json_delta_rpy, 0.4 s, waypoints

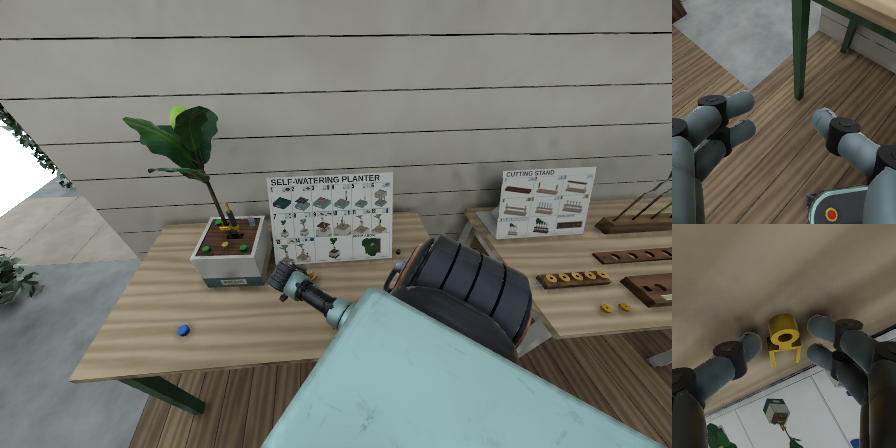R 477 -427 821, 15 -50 -85, 99 3 16, 33, tips 0 -25 145, 12 25 147, -12 25 147. L 307 243 955, 78 -6 -63, -17 -98 -11, 42, tips 0 30 146, 12 -29 147, -12 -29 146. Base. Head -56 43. Camera 97 -68 1601, 41 -60 -69, -83 -56 0

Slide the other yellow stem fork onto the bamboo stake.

{"right": {"position": {"x": 0.4, "y": -0.1, "z": -0.1}, "grip": 0.20, "thumb": {"thumb_x": 0.0, "thumb_y": 7.9, "thumb_z": 0.1}, "index": {"index_x": 0.0, "index_y": -5.0, "index_z": 1.0}, "middle": {"middle_x": 0.0, "middle_y": -0.1, "middle_z": 0.1}}, "left": {"position": {"x": -0.2, "y": -0.1, "z": 0.1}, "thumb": {"thumb_x": 0.0, "thumb_y": 0.3, "thumb_z": 0.1}, "index": {"index_x": 0.0, "index_y": -0.4, "index_z": 0.4}, "middle": {"middle_x": 0.0, "middle_y": 0.3, "middle_z": -0.1}}}
